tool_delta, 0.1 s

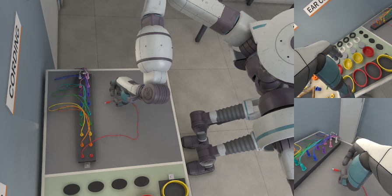R 48 1040 528, -39 91 -16, -38 0 92, 2, tips 24 42 133, 27 75 135, 9 54 93. L 377 815 -39, 0 100 0, 99 0 11, 119, tips 21 14 152, 30 -130 154, 6 -130 154. Base. Camera 1068, 17 87 46, 98 -19 0

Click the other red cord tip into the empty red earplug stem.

R509501508500500500499t499500500i500500500m500500500 L500500500 B500500500
